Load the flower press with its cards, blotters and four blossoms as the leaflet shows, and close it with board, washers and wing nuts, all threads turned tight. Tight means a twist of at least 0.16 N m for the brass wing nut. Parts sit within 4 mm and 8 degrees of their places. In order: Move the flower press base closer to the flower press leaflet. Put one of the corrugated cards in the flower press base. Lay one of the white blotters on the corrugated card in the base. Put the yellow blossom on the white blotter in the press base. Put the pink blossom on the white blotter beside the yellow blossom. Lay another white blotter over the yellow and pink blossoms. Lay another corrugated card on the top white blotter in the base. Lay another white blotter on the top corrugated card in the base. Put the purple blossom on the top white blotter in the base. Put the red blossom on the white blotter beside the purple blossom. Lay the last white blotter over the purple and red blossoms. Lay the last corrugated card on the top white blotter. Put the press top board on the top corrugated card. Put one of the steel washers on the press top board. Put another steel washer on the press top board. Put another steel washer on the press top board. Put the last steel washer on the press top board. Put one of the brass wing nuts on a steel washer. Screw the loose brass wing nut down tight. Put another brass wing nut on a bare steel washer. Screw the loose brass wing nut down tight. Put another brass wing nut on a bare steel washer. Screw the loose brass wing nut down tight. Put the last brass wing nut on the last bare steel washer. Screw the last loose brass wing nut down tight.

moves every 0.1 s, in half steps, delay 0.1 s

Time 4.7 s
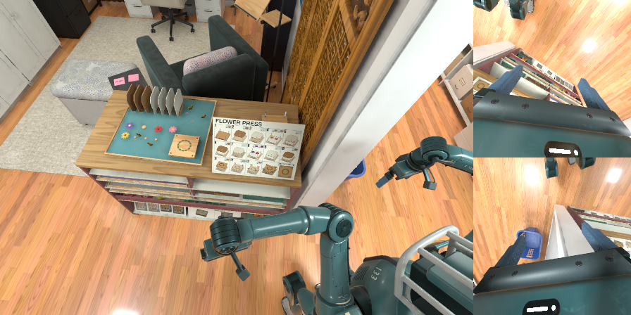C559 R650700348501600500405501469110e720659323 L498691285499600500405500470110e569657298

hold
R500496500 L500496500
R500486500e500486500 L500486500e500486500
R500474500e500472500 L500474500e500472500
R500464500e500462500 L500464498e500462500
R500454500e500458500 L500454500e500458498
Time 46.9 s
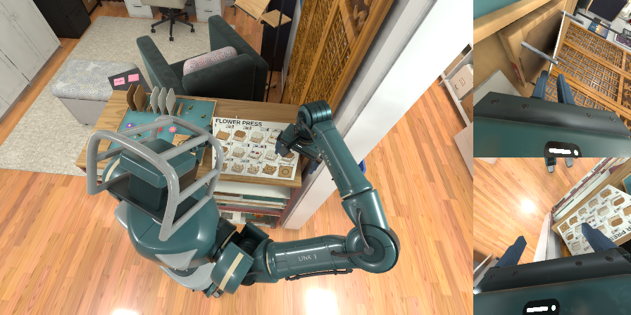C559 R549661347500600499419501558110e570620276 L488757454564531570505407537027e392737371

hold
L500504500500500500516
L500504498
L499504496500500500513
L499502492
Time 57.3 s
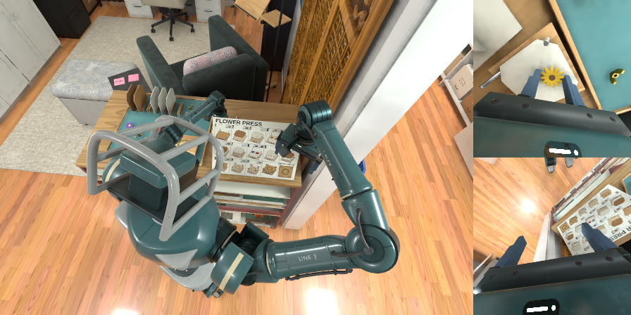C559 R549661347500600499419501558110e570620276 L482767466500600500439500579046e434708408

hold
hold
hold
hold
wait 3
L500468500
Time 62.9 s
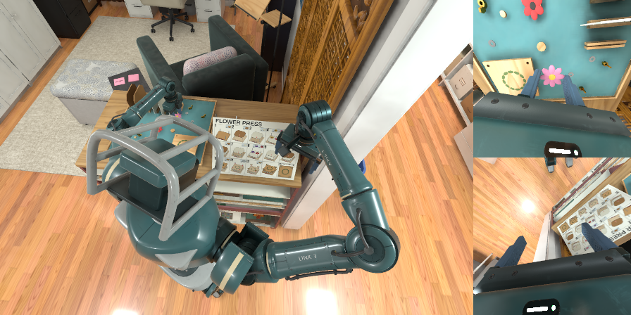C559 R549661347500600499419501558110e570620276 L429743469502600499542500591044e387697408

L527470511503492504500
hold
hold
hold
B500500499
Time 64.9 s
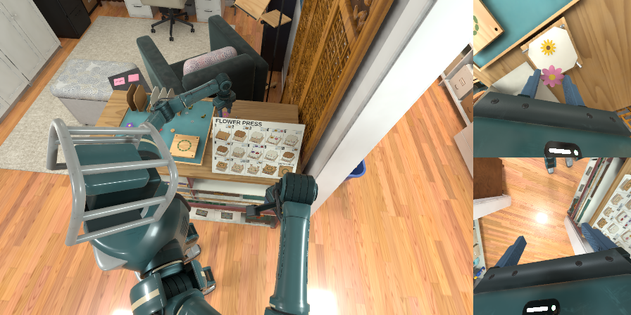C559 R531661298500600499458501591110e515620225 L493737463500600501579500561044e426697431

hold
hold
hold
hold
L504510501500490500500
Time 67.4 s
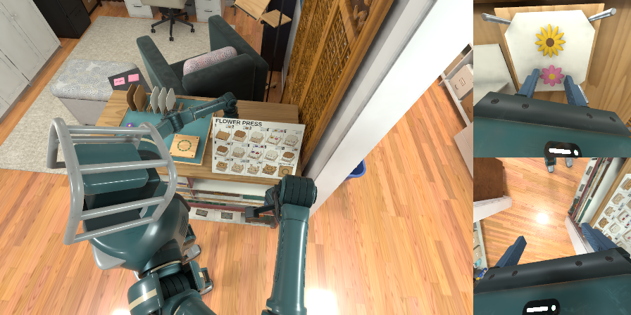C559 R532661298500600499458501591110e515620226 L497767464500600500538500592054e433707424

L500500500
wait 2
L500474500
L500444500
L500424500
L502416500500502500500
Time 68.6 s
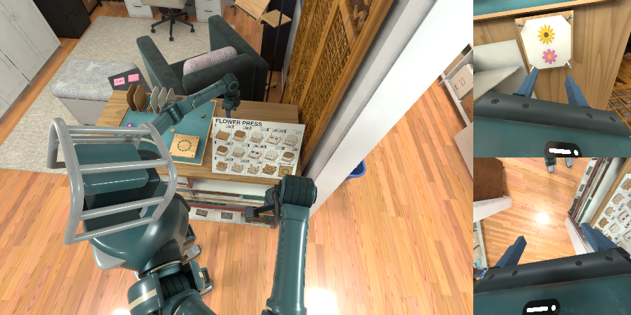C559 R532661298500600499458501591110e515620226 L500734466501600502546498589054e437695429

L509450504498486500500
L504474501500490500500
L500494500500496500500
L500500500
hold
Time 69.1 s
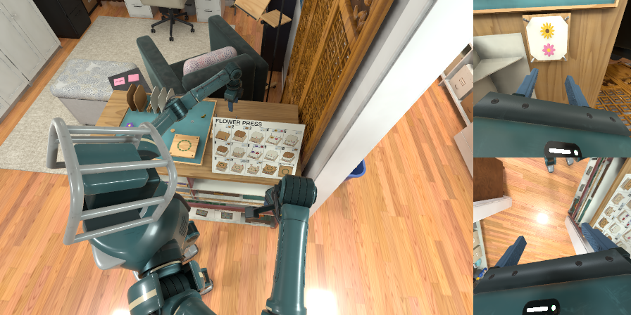C559 R532661298500600499458501591110e515620226 L502725466500600501539499592054e439692429

B500500501
B495502510
B485506525
B475511542
B468514554
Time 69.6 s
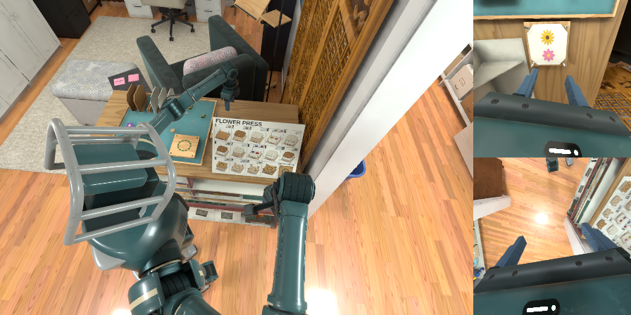C559 R528661303500600499453500588110e514620232 L489725470499600501534499594054e424692430

B462515562
B461515565
B464514561
B469512552
B476509540
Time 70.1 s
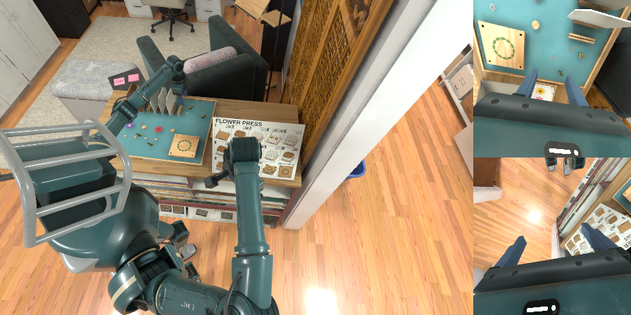C559 R502660324500600499434501575110e507620251 L426725477500600501511499599054e373692423

B487505523
B497502510
B506503516
B512506533
B515510546
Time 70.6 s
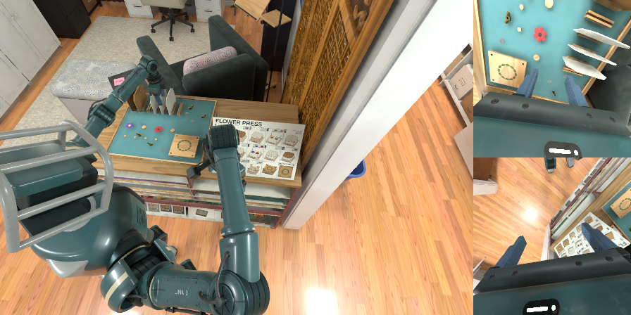C559 R496661332500600500427500569110e508620262 L405725477500600501502499600054e359692421

B514511548
B511508538
B506504520
hold
hold
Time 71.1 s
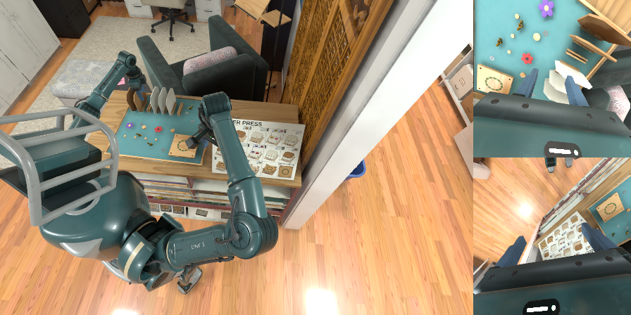C559 R490661353501600499419501558110e512620281 L382725485500600501489499599054e346692422

hold
hold
hold
hold
hold
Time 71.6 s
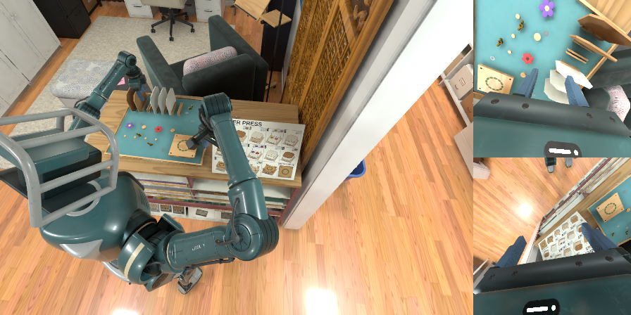C559 R491661352500600499419501559110e512620281 L383725484500600501489499599054e346692422

L509502504502490498497
L518504509503478495500
L529504515507466493500
L536504520509456492497
L543506520509452492500
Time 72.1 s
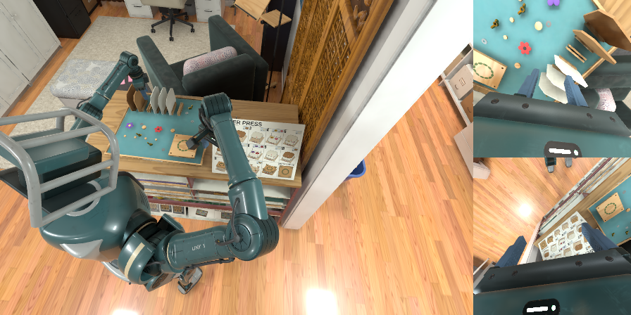C559 R491661352500600499419501559110e512620281 L388726487504600505465496594048e350693422

L545504524508450490497
L546504526508450490500
L545504524510450490497
L543506522510448490500
L539506523508448490497
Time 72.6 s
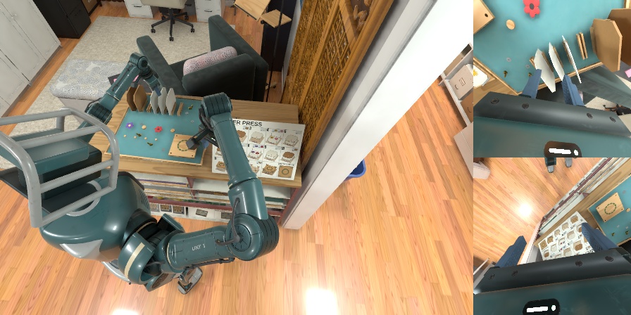C559 R491661352500600499419501559110e512620281 L401727494507598517425495565042e360694422

L537508522510448490500
L532512518510450490497
L525516516509454492500
L518516511507458493497
L512514508507466493500
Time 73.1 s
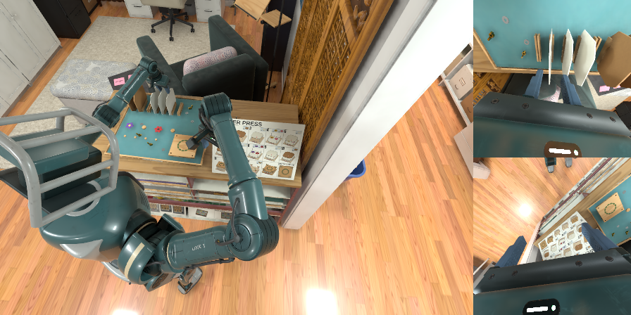C559 R491661352500600499419501559110e512620281 L409731499505596528403498524033e367696421

L507512505505476495497
L502506502
hold
L500500500500500500500
hold
L500502502
L501516508500500500497
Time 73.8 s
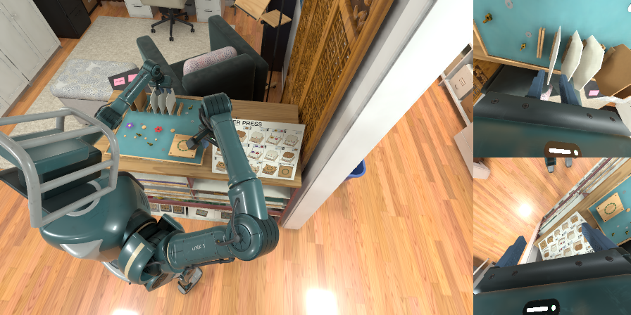C559 R491661352500600499419501559110e512620281 L410732499504595530401500513030e368697421

L503530514
L503538516
L502536512
L501522508
L501510504
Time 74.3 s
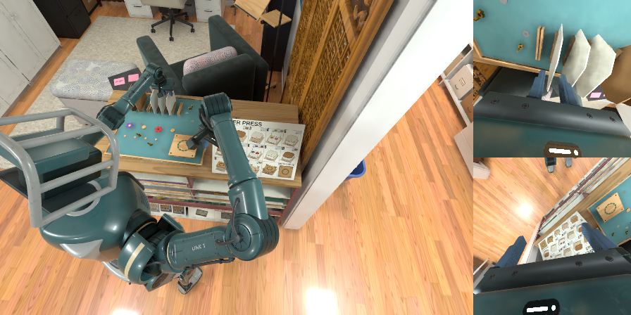C559 R491661352500600499419501559110e512620281 L410740503504595530401500513027e372696421

hold
hold
L500500500500500500473
hold
hold
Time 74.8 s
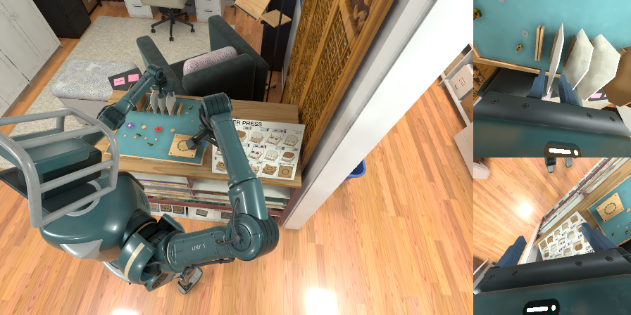C559 R491661352500600499419501559110e512620281 L410741503504595530401500513020e372696421

L500500500
hold
hold
hold
hold
L500474500
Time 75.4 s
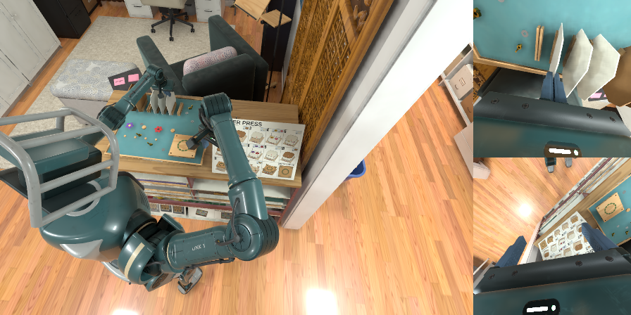C559 R491661352500600499419501559110e512620281 L410741503504595530401500513001e372696421

L502446500500500498500
L517430493499500486500
L537432481496500470500
L561446468495500460500
L586462457493500454500e494528489
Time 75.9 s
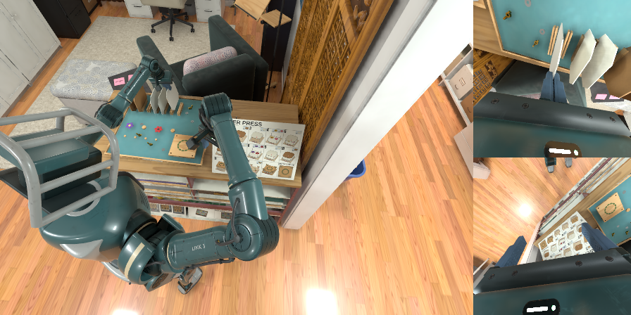C559 R491661352500600499419501559110e512620281 L421724497527592528404524513001e370696421

L598478449493500454500
L600488447496498456500
L602496446496500460500
L600504448495500462500
L598512449495500462500
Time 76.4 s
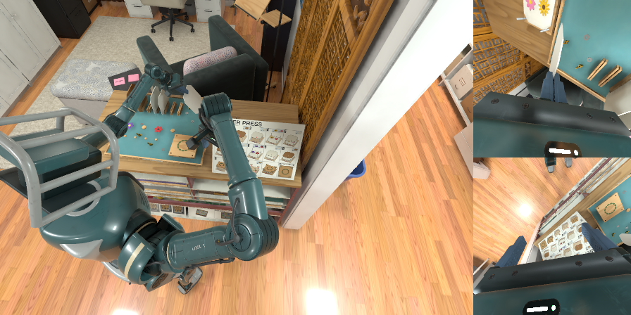C559 R491661352500600499419501559110e512620281 L446722484558578524418557511001e374708415

L594520450495500462500
L591530452495500462500
L589542453496500460500
L578554459496500460500
L566562463495500460500
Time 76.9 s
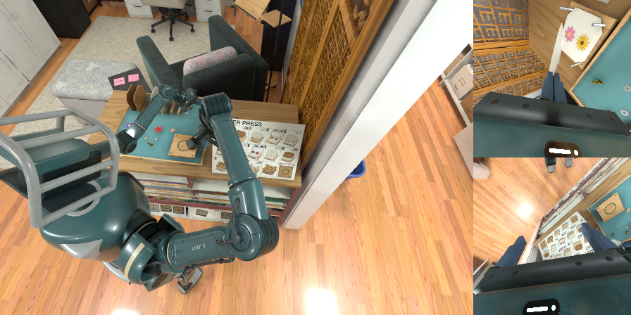C559 R491661352500600499419501559110e512620281 L471731471582553521445583507001e381722402

L546560475495500464500
L528550485497500474500
L511528494499500486500
hold
hold
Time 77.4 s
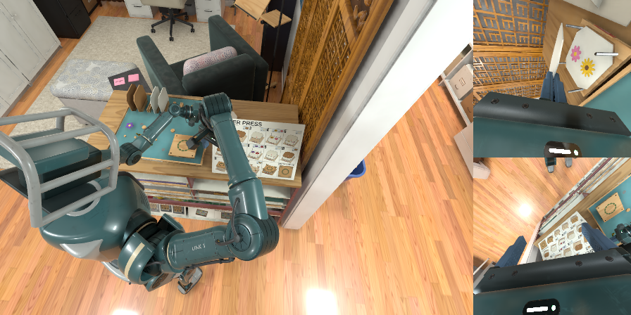C559 R491661352500600499419501559110e512620281 L478742467591535520463593505001e384727395

L500500500
L500504500
L500518498
L500536498
L500544498
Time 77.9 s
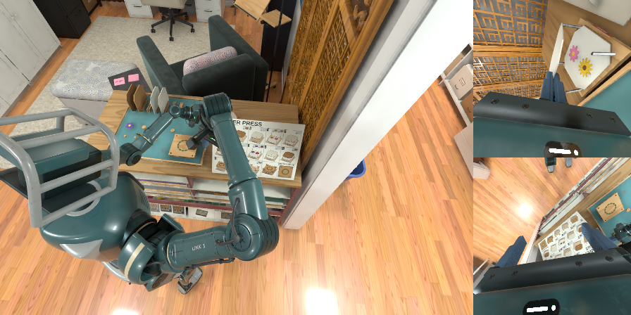C559 R491661352500600499419501559110e512620281 L478746467591536520463593505001e385728394

L500542500
L502534500
L504524499
L502514500
L502508500500500500515
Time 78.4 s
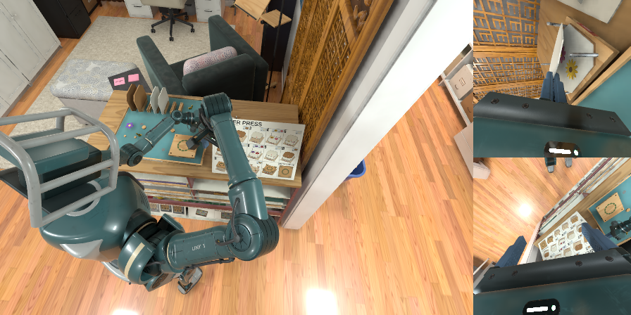C559 R491661352500600499419501559110e512620281 L479754466591536520463593505001e386727394

hold
hold
hold
L500500500500500500514
L500502500
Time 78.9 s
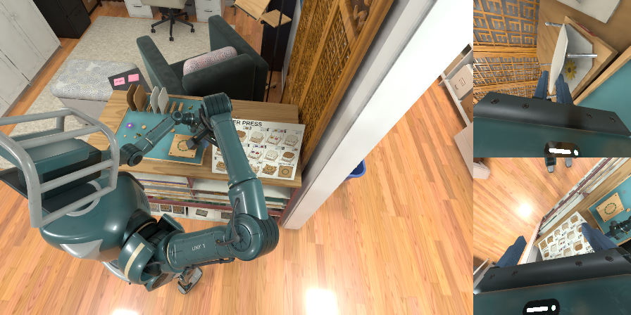C559 R491661352500600499419501559110e512620281 L479755466591536519463593505025e386727394

L502506500500500500519
L502506500
L500506500500500500521
L496504501
L490502502
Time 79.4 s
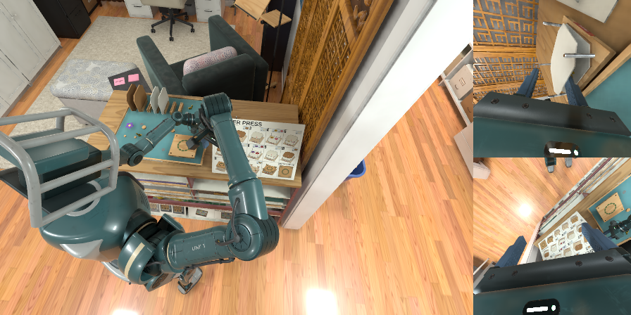C559 R491661352500600499419501559110e512620281 L479756466591535520463593505060e387727394

L478502504
L468502504
L478500502
hold
L500500500
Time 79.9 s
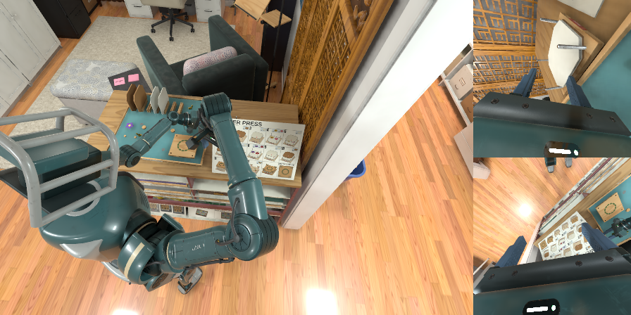C559 R491661352500600499419501559110e512620281 L474756467591536520463593505060e383729393

hold
L498494500
L496470501
L492444501500500502500
L481426510503502507500
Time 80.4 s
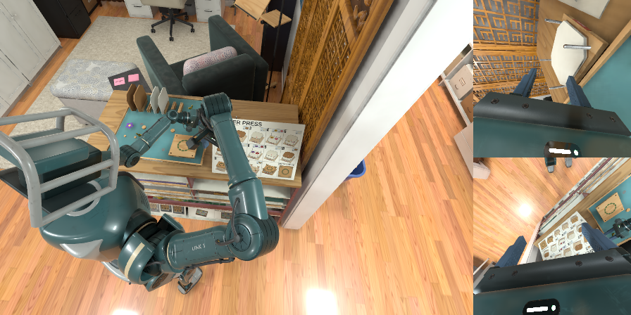C559 R491661352500600499419501559110e512620281 L473750467591536520462593505060e381729393

L467424518507504513494
L449434532512506522500
L435444543516506530493
L424452549514506532500
L418462548513506534496
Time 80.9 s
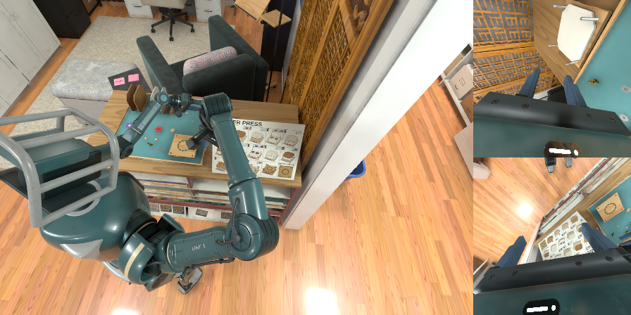C559 R491661352500600499419501559110e512620281 L458732477582553521443580517048e372722404

L414468549513504534500
L410472550510502533495
L407478546508502533500
L405484544508500533496
L404488541508498531500
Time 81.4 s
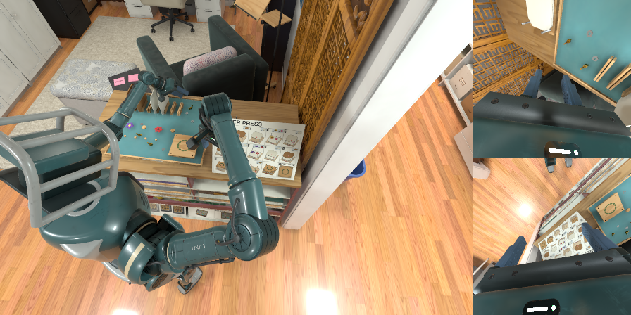C559 R491661352500600499419501559110e512620281 L432725490562574526421556526035e363710415

L402492539506498531496
L399496537504498530500
L396500534501496528500
L396504530501494528500
L395506526501494528500
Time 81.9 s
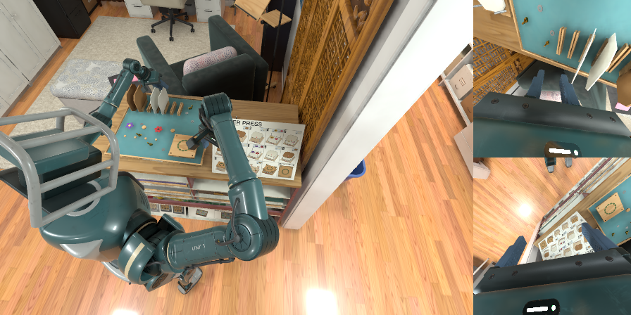C559 R491661352500600499419501559110e512620281 L404725500538588530408531524031e353702419

L394510522501492528500
L396514520501492526500
L393518516499492527500
L396518511497490525500
L408518507498490521500
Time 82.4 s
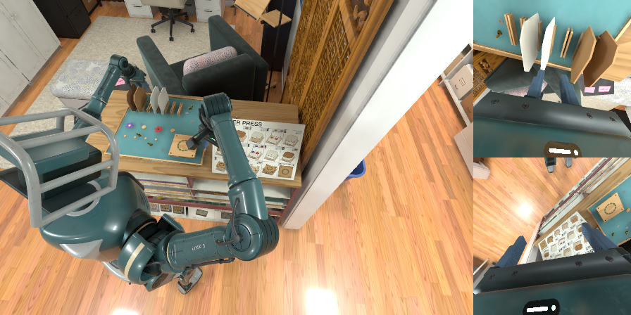C559 R491661352500600499419501559110e512620281 L374729505512594532402507517031e344697419

L431516503499492514500
L462510501498496509500
hold
hold
hold
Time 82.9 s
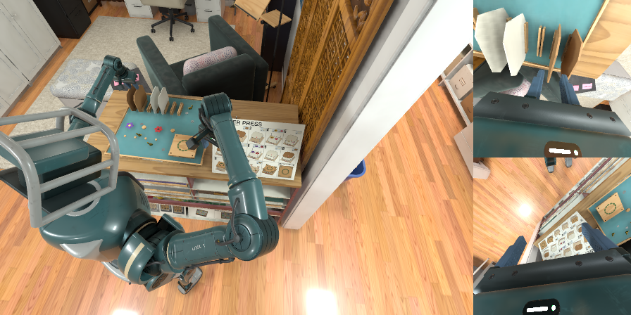C559 R491661352500600499419501559110e512620281 L364731506504595531401500513031e341697419

hold
hold
L501520506
L502540512
L503546514
L501538514
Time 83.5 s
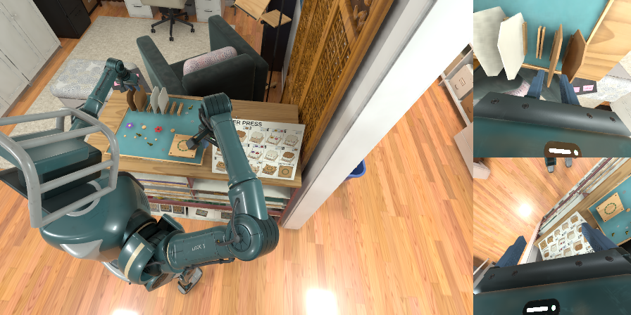C559 R491661352500600499419501559110e512620281 L365738508504595530401500513031e344698419

L501526508
L501512504
hold
hold
L500500500500500500469
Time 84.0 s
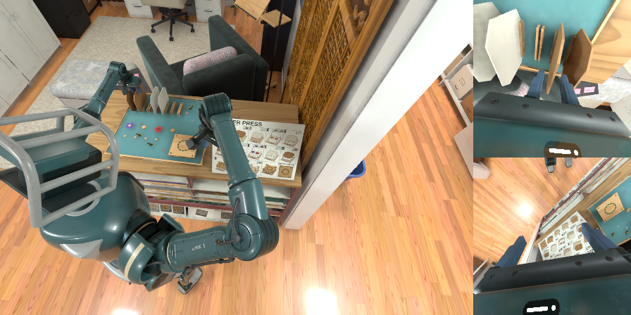C559 R491661352500600499419501559110e512620281 L365741509504595531401500513031e345698419

hold
hold
hold
hold
hold
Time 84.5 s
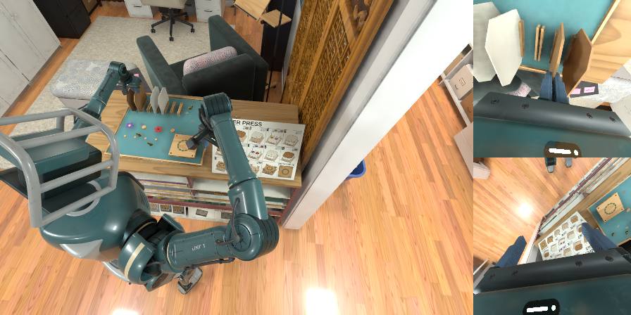C559 R491661352500600499419501559110e512620281 L365741509504595531401500513003e345698419

hold
hold
L500474500
L499446494
L496436468e455496488
L492446438
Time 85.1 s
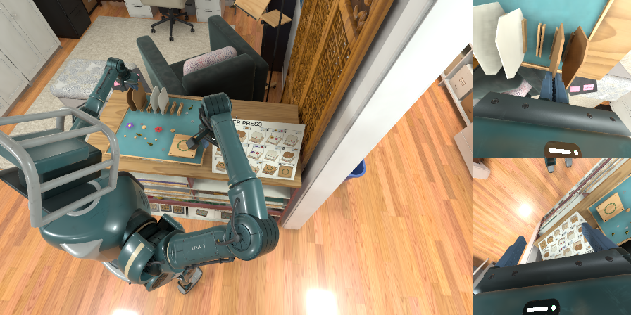C559 R491661352500600499419501559110e512620281 L364732506504595531401500513003e341697419

L488466413500500500500
L487482399
L492488392497500496500
L502484394496500491500
L531478405496500478500
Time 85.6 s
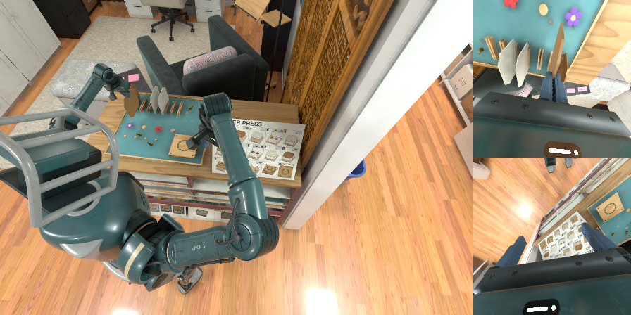C559 R491661352500600499419501559110e512620281 L363725479507595532401503513003e318701405

L562472419494500467500
L585474433493500465500
L597480445496500466500
L606486456496502468500
L607490463496502470500
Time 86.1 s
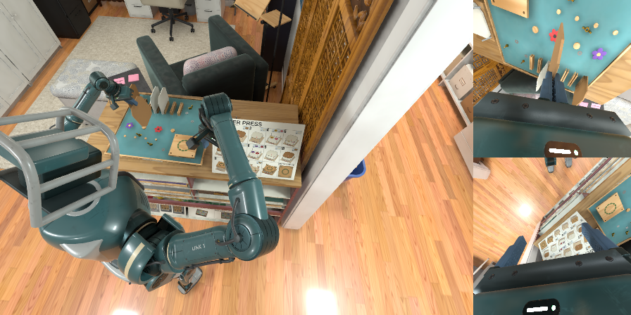C559 R491661352500600499419501559110e512620281 L386719461535589527407533513003e320710402

L609496471497500472500
L611500475497500474500
L612502481497500474500
L611504485497500474500
L610508489498500476500
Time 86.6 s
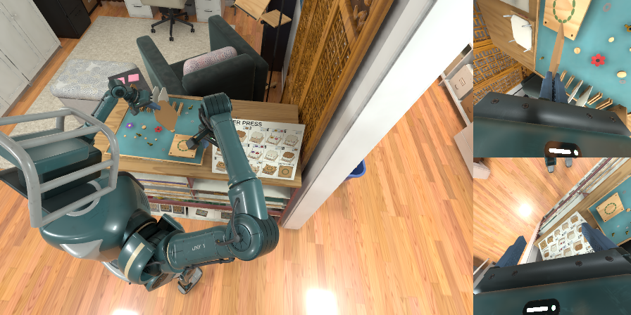C559 R491661352501600499419501559110e512619281 L416719455556579525418555511003e337719404

L611512493498500476500
L610516500497500474500
L609520504497500474500
L605524507498500476500
L602528511498500476500
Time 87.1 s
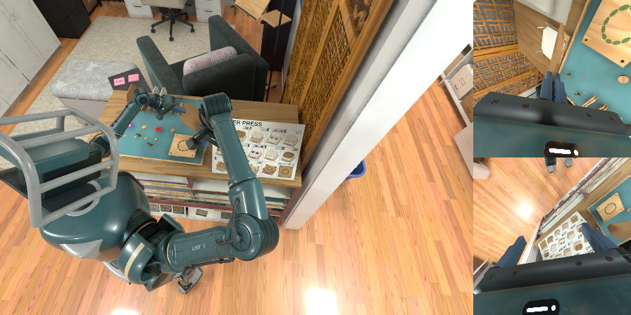C559 R491661352501600499419501559110e512619281 L447723454573564522433573509003e357726402

L599536520497500474500
L597542527497498472500
L588552534497498472500
L577556540499500472500
L558554540499498474500
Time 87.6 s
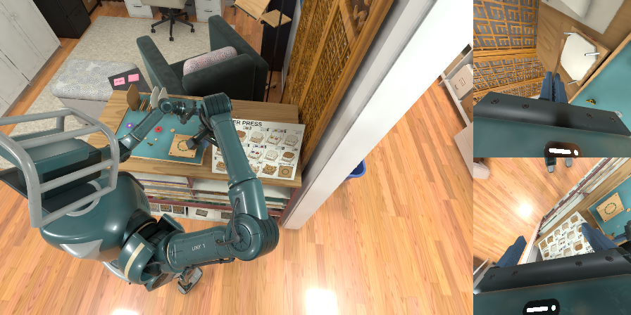C559 R491661352501600499419501559110e512620281 L473735462588544520454588507003e375728398

L539548535498498480500
L519530523498498490500
L502512510
hold
hold
